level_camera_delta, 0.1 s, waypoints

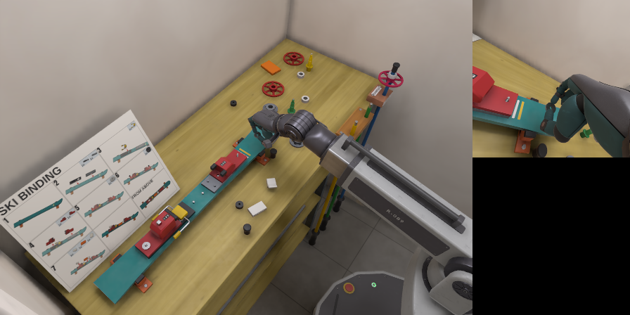R 71 915 803, -16 97 16, -54 -22 81, 0, tips 18 32 104, 19 61 104, 7 33 75, -8 29 68, -17 30 60. Base. Camera 1019, 0 79 61, 100 0 0

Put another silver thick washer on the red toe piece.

R466514477491492491501t500502498i501495498m500500501r500500498l501500501 B500501500
